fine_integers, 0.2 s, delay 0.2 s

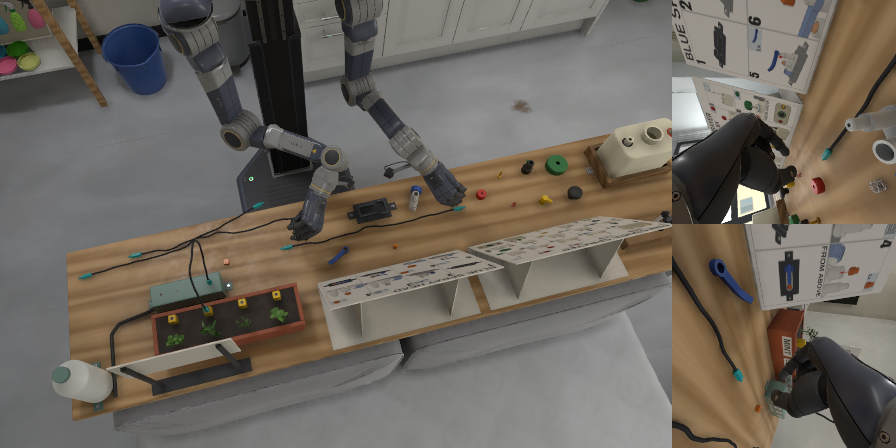R 505 -74 903, 1 -78 -63, 100 1 0, 7, tips 15 32 125, 16 62 125, 6 44 74, -10 40 66, -22 39 60. L 506 401 904, -1 71 -71, -100 -1 1, 6, tips 15 -32 124, 16 -62 125, 6 -43 74, -10 -41 66, -21 -39 60. Base. Camera 1087 -107 2206, -40 11 -91, 24 97 1
50497,-7449,90304,16778,17003,-8033,650,1489,3161,12473,1572,6218,12530,641,4403,7437,-1017,4007,6593,-2153,3923,5978,50576,40091,90435,-17701,17570,7376,612,1482,-3167,12442,1551,-6230,12528,627,-4328,7425,-989,-4054,6612,-2141,-3936,5968,0,0,0

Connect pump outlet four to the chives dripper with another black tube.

50872,-7399,87036,16775,17023,-7993,649,1497,3129,12456,1566,6227,12533,638,4381,7372,-1023,4006,6578,-2127,3897,5939,51052,40018,87177,-17679,17571,7348,630,1505,-3139,12461,1544,-6201,12520,621,-4348,7382,-991,-4054,6624,-2094,-3948,5908,1,-13,1
